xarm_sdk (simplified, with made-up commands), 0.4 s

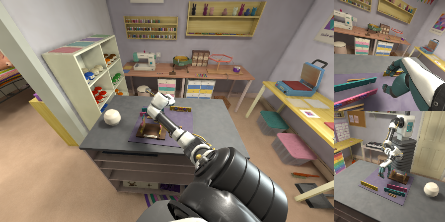R 494 -564 120, 34 -18 -92, 4 -98 20, 31, tips 15 24 124, 24 70 125, 6 70 125, -10 40 66, -21 39 59. Base. Head -49 41. Camera 41 -55 655, 49 -57 -66, -76 -65 0
arm.set_servo_cartesian([493.7, -563.9, 119.8, 167.7, -19.3, 6.5])
arm.set_gripper_position(273)
arm.move_thumb(15.4, 23.9, 123.9)
arm.move_index(24.2, 69.6, 125.3)
arm.move_middle(6.1, 69.9, 125.1)
arm.move_ring(-10.1, 39.9, 66.2)
arm.move_little(-21.5, 39.0, 59.3)
base.move(0.0, 0.0, 0.0)
head.move(-49.2, 41.2)

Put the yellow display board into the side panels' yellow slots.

arm.set_servo_cartesian([467.7, -636.8, 99.6, 170.8, -12.1, 20.1])
arm.set_gripper_position(274)
arm.move_thumb(15.4, 24.1, 123.9)
arm.move_index(24.1, 70.2, 125.3)
arm.move_middle(5.4, 70.0, 125.0)
arm.move_little(-20.7, 39.1, 58.9)
head.move(-49.1, 41.2)
